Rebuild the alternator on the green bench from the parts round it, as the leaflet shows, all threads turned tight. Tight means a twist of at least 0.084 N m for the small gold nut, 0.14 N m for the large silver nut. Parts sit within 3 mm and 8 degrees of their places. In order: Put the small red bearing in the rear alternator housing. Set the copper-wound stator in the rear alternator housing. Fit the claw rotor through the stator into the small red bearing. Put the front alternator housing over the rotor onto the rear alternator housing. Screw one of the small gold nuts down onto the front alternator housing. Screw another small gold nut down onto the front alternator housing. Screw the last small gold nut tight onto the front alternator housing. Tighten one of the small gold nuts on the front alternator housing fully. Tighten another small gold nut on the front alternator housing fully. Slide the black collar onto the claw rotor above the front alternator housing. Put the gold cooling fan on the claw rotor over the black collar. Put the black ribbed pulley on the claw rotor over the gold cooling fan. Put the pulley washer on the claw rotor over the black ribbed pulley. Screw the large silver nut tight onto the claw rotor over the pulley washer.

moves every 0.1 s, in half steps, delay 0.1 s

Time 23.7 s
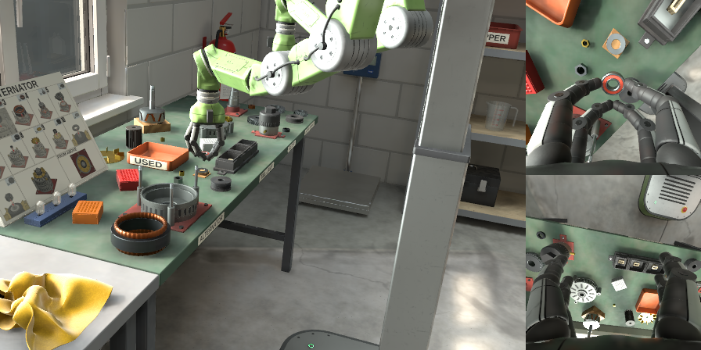C521 R520594702500600500490500400126t518426647i518574647m482574647r482426647e565552643 L470632624500600500597500524030t519522647i518476647m482494646r482506646e518561565

hold
hold
hold
hold
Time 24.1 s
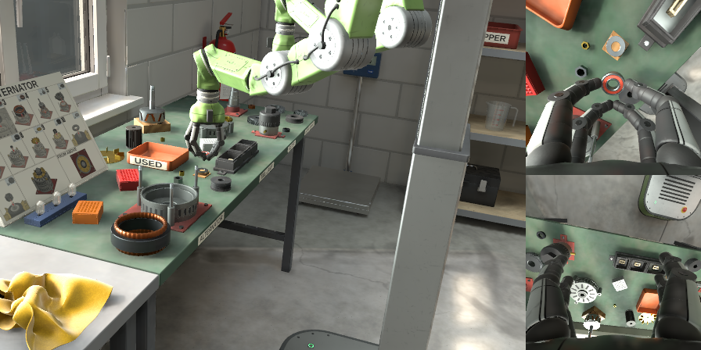C521 R520594702500600500490500400126t518426647i518574647m482574647r482426647e565552642 L470632625500600499597500524030t519522647i518476647m482494646r482506646e519561565

hold
hold
L498494488
L494488473
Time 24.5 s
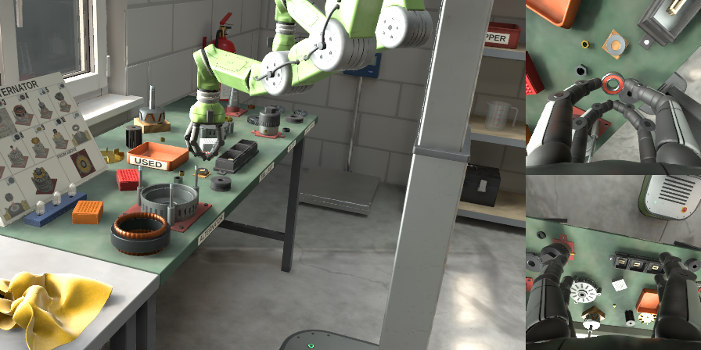C521 R520594702500600500490500400126t518426647i518574647m482574647r482426647e565552643 L470632624500600499597500524030t519522647i518476647m482494646r482506646e519561565

L490478451
L482468432502502500500
L477464417t500491497i500512496m500510495r500490495
L475462407t500490496i500515495m500512494r500488494
